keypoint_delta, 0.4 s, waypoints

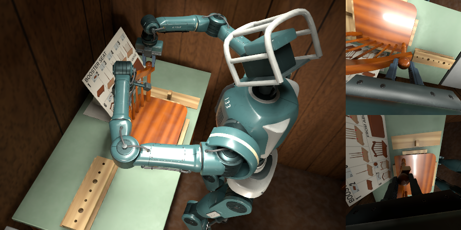R -42 982 1051, -1 100 1, 99 1 -13, 28. L -120 982 790, 0 100 1, -27 1 -96, 28. Base. Camera 1302, 5 79 61, 100 -7 0

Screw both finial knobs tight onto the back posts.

R499500500529501497473500504 L500500498505500525494500470 B500500500
